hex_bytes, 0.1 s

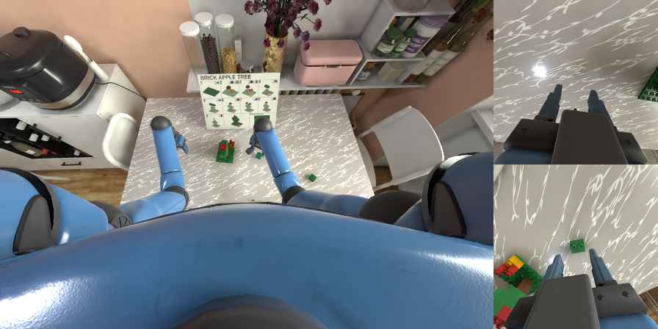R 65 795 407, -1 100 0, 88 1 -48, 52. L -352 785 409, 0 100 0, 100 0 -9, 52. Base. Camera 857, 0 92 38, 100 0 0

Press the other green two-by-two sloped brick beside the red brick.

8098108207EC80A818738800800800800800800737800800800
